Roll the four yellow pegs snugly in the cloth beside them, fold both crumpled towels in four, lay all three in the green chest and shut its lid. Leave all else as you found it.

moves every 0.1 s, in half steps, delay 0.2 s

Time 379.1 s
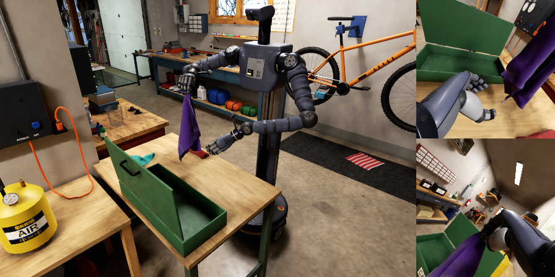C528 R475596570487574434486433428000t517547621i519560626m504555625r487551622l473554609e467597696 L502669557441558556564490577055t515488625i521419626m504418625r487417621l472416610e627629545

L465516532502492504500r500501500l500501500e472534541
L465518532t501495500i500503500m500502500
L465520530500498502500t500498500i500501500r500501500l500501500
L467524530t500495500i500503500
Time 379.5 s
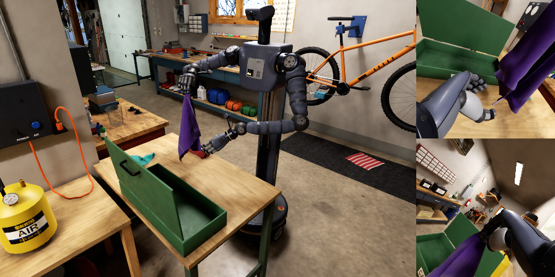C528 R475596571487574434486432428000t517547621i519560626m504555625r487551622l473554609e467596696 L494673564438556555560490579052t515486625i521420626m504419625r487418621l472417610e620636553

L467528528t500499500i500501500r500502500l500501500
L471528525t500501500
L474526523500500500500i500499500
L482520518
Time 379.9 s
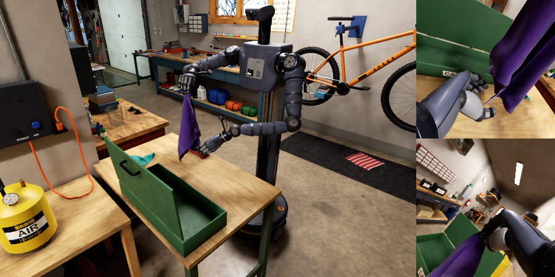C528 R475596571487574434486433428000t517547621i519560626m504555625r487551622l473554609e467597697 L487679570437556555560490579049t515485625i521421626m504420625r487420621l472418610e613640560

L489512511
L496506504
hold
hold
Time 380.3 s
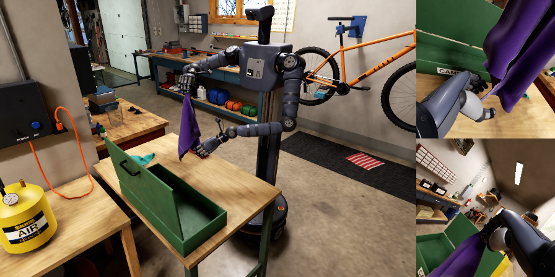C528 R475596570487574434486432428000t517547621i519560626m504555625r487551622l473554609e467597696 L485681572437556555560490579051t515486625i521420626m504420625r487420621l472418610e610642563

hold
L498500496t500496500i500504500m500504500r500504500l500503500
L497500494t500495500i500505500m500505500r500505500l500504500
Li500505500m500505500r500505500
Lt500495500i500506500m500505500r500505500l500504500
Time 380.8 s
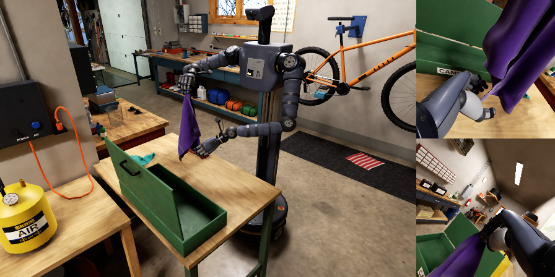C528 R475596571487574434486432428000t517547621i519560626m504555625r487551622l473554609e467597697 L485681571437556555560490579045t515483625i521423626m504423625r487423621l472421610e610642563

L500500500t500495500i500506500m500505500r500505500l500504500
Li500506500m500505500r500505500
Lt500495500i501506500m500505500r500505500l500504500
Lt500495500i501506500m500505500r500505500l500504500
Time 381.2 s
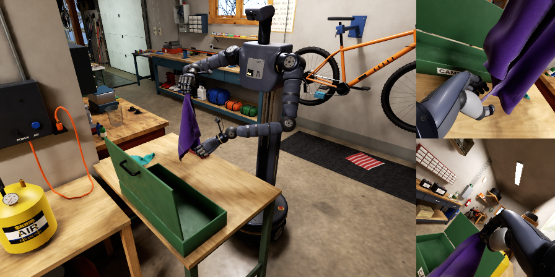C528 R475596570487574434486432428000t517547621i519560626m504555625r487551622l473554609e467597697 L485681571437556555560490579033t515478625i520431626m504429625r487429621l472425610e610642563

Lt500495500i500506500m500505500r500505500l500505500
Lt500495500i500506500m500505500r500505500l500505500
Lt500495500i500506500m500505500r500505500l501506500
Lt500495500i500506500m500505500r500505500l501506500
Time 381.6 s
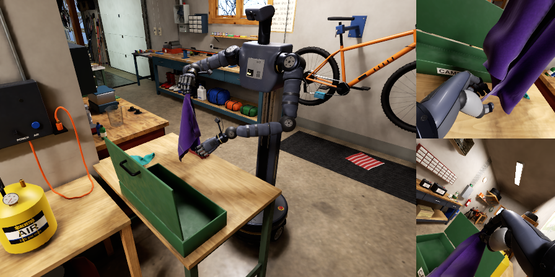C528 R475596570487574434486432428000t517547621i519560626m504555625r487551622l473554609e467597697 L485681571437556555560490579019t515471625i521439626m504436625r487436621l472431610e610642563

Lt500494500i500506500m500506500r500505500l500506500
Lt500494500i500506500m500506500r500505500l500506500
Lt500494500i500506500m500506500r500505500l500506500
Lt500494500i500507499m500506500r500505500l500506500
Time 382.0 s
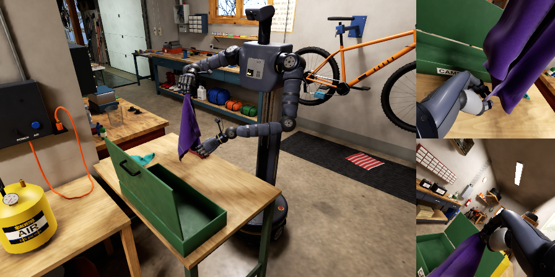C528 R475596570487574434486432428000t517547621i519560626m504555625r487551622l473554609e467597697 L485681571437556555560490579007t515465625i521445626m504443626r487442621l472438610e610642563

Lt500494499i500507498m500506499r500505500l500506500
Lt500493499m500506499r500505500l500506500
Lt500494499i499503499r500506500l500507500
Lt501484495i498509497m501504498r500505500
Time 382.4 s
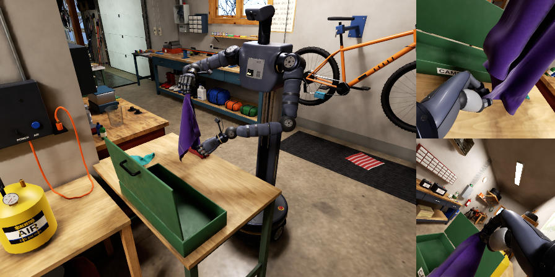C528 R475596570487574434486432428000t517547621i519560626m504555625r487551622l473554609e467597697 L485681571437556555560490579000t515463626i522449626m503448626r487449622l472447610e610642563

Lt502473489i498515494m501507496
Lt504465483i498521491m501510495
hold
Lt503465483
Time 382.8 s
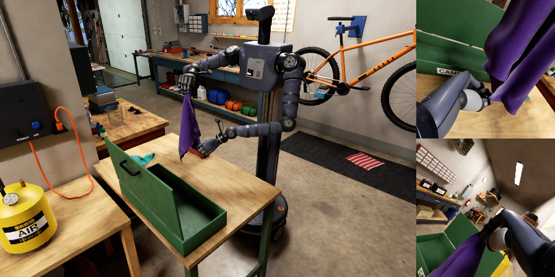C528 R475596570487574434486432428000t517547621i519560626m504555625r487551622l473554609e467597697 L485681571437556555560490579000t516461625i523449626m503448626r487453622l472451610e610642563

hold
hold
hold
hold
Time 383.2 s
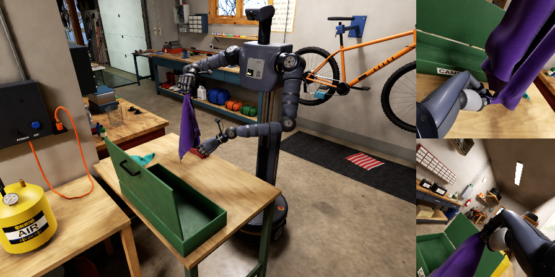C528 R475596570487574434486432428000t517547621i519560626m504555625r487551622l473554609e467597697 L485681571437556555560490579000t515459625i521449626m503452625r487453622l472451610e610642563

hold
hold
hold
hold
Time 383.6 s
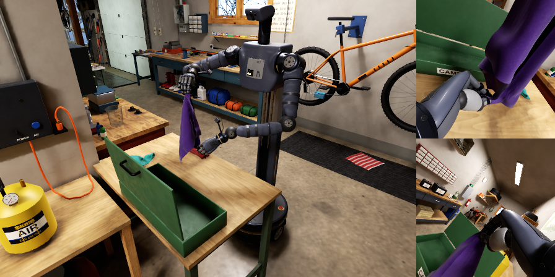C528 R475596570487574434486432428000t517547621i519560626m504555625r487551622l473554609e467597697 L485681571437556555560490579000t515459625i521449626m503452625r487453622l472451610e610642563

hold
hold
hold
hold
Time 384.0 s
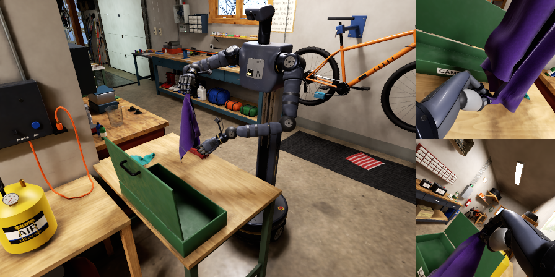C528 R475596570487574434486432428000t517547621i519560626m504555625r487551622l473554609e467597696 L485681571437556555560490579000t515459625i521449626m503452625r487453622l472451610e610642563

hold
hold
hold
hold
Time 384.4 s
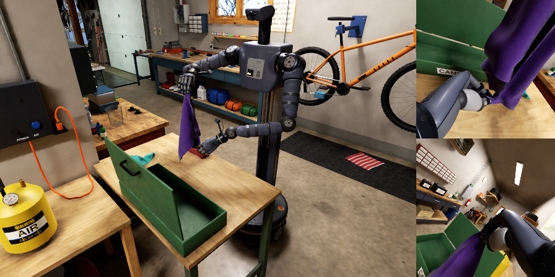C528 R475596570487574434486432428000t517547621i519560626m504555625r487551622l473554609e467597697 L485681571437556555560490579000t515459625i521449626m503452625r487453622l472451610e610642563

hold
hold
hold
hold
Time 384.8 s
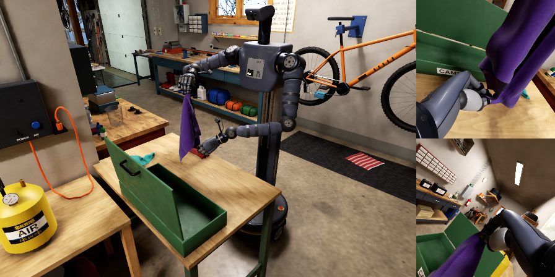C528 R475596570487574434486432428000t517547621i519560626m504555625r487551622l473554609e467597697 L485681571437556555560490579000t515459625i521449626m503452625r487453622l472451610e610642563

hold
hold
hold
hold
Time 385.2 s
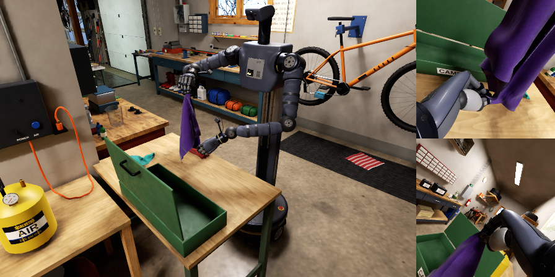C528 R475596570487574434486432428000t517547621i519560626m504555625r487551622l473554609e467597697 L485681571437556555560490579000t515459625i521449626m503452625r487453622l472451610e610642563

hold
hold
hold
hold
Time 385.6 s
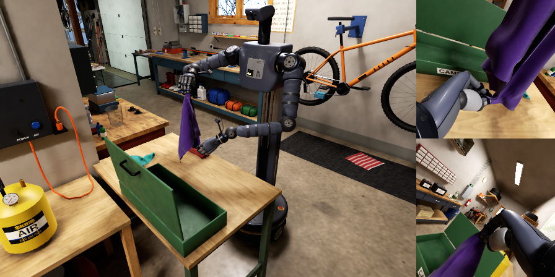C528 R475596570487574434486432428000t517547621i519560626m504555625r487551622l473554609e467597697 L485681571437556555560490579000t515459625i521449626m503452625r487453622l472451610e610642563

hold
hold
hold
hold
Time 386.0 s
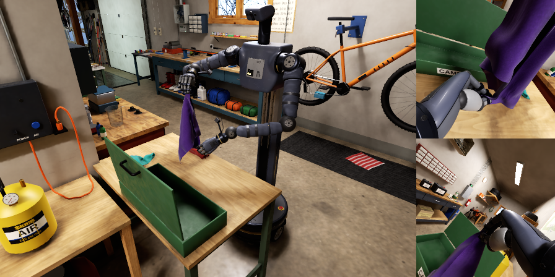C528 R475596570487574434486432428000t517547621i519560626m504555625r487551622l473554609e467597697 L485681571437556555560490579000t515459625i521449626m503452625r487453622l472451610e610642563

hold
hold
hold
hold
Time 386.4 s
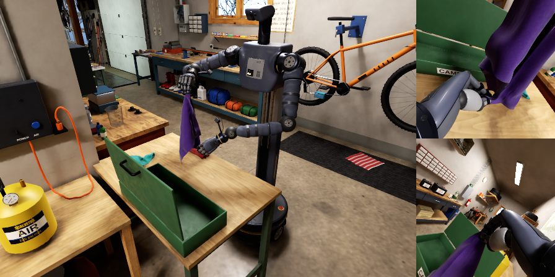C528 R475596570487574434486432428000t517547621i519560626m504555625r487551622l473554609e467597697 L485681571437556555560490579000t515459625i521449626m503452625r487453622l472451610e610642563

hold
hold
hold
hold
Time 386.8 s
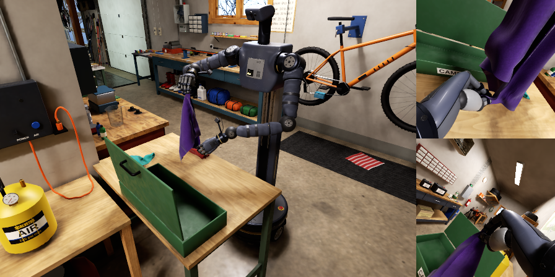C528 R475596570487574434486432428000t517547621i519560626m504555625r487551622l473554609e467597697 L485681571437556555560490579000t515459625i521449626m503452625r487453622l472451610e610642563

hold
hold
hold
hold
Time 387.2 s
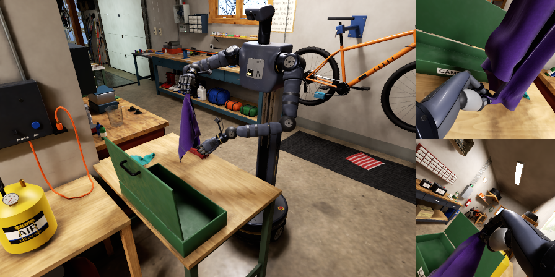C528 R475596570487574434486432428000t517547621i519560626m504555625r487551622l473554609e467597697 L485681571437556555560490579000t515459625i521449626m503452625r487453622l472451610e610642563

hold
hold
hold
hold
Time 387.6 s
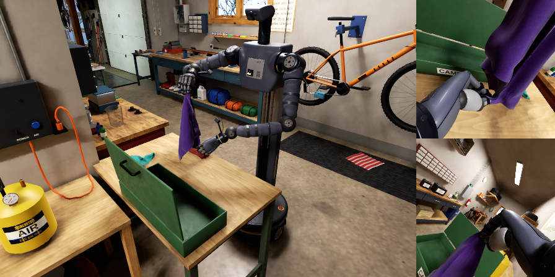C528 R475596570487574434486432428000t517547621i519560626m504555625r487551622l473554609e467597697 L485681571437556555560490579000t515459625i521449626m503452625r487453622l472451610e610642563

hold
R502502500502502500500 L506496495498500498500
R506506497502504500500 L511492489496502496500
R512510497502506500500 L522484479491504495500
